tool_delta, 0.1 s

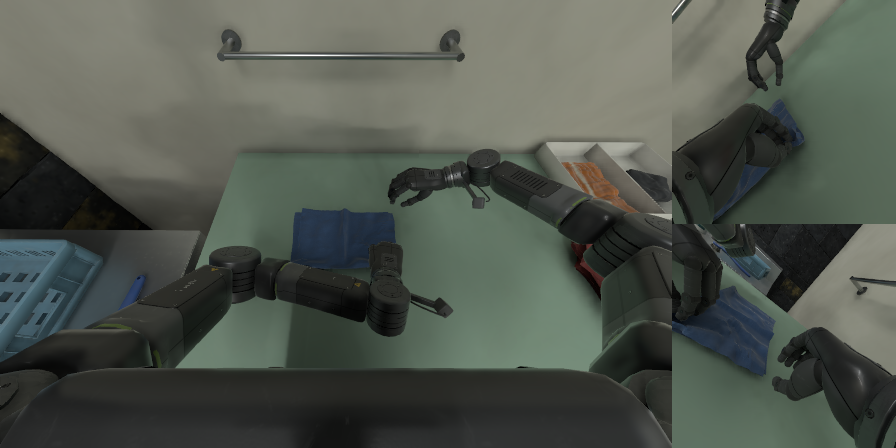R 187 521 422, -43 90 4, -90 -43 7, 24, tips 15 28 124, 21 66 125, 4 67 125, -13 67 122, -28 69 109. L 135 557 239, 5 96 27, -21 28 -94, 0, tips 16 -46 122, 21 -58 125, 3 -52 124, -13 -51 121, -27 -53 110. Base. Head 0 54. Camera 574, 0 84 55, 100 0 0

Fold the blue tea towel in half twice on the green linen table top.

R500500500500500500501t500500500i500500500m500499500r500500500l500499500 L501498491501500500500t502478489i499515494m501505497r500499500l500500500 B500500500 E500500
